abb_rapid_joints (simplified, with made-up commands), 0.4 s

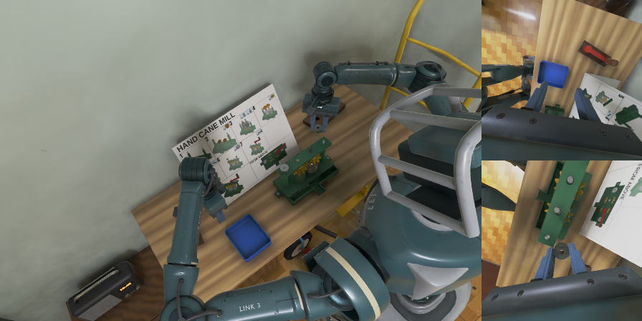R joints 86 35 -78 93 95 -97 -68, 474 -130 182, -8 12 -99, 81 59 0, 27. L joints 110 69 -93 110 -77 103 -46, 399 330 256, 0 0 -100, 100 3 0, 52. Torso joints 376. Base. Camera -23 404 1053, 53 -23 -82, -57 -81 -14
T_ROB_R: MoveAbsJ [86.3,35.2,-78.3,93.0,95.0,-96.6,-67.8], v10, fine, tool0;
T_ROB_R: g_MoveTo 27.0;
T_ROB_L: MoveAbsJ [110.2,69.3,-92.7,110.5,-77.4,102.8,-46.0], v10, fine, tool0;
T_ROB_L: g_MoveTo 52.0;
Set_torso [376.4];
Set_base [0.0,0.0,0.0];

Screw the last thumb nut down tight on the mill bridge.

T_ROB_R: MoveAbsJ [86.7,37.6,-79.8,100.7,97.3,-95.9,-71.0], v100, fine, tool0;
T_ROB_R: g_MoveTo 0.2;
T_ROB_L: MoveAbsJ [109.9,69.5,-92.9,110.8,-77.7,102.5,-45.9], v10, fine, tool0;
Set_torso [379.4];
